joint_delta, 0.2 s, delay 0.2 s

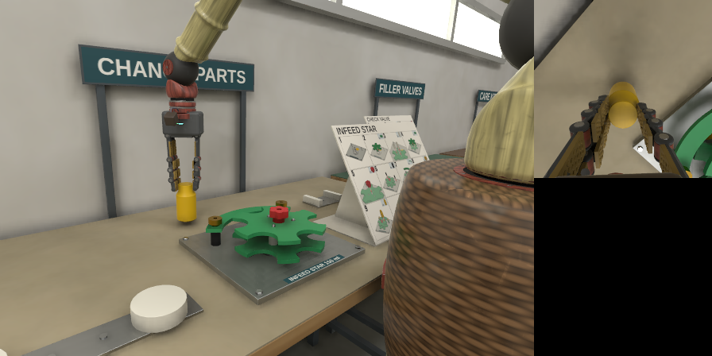R joints 9 37 29 69 0 45 58, 708 -111 933, 0 0 -100, -92 -39 0, 37. Torso joints 310. Base. Camera 182 525 1140, 41 -88 -23, -90 -43 2

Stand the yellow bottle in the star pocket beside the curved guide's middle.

R510348537640500478304491 B500500500
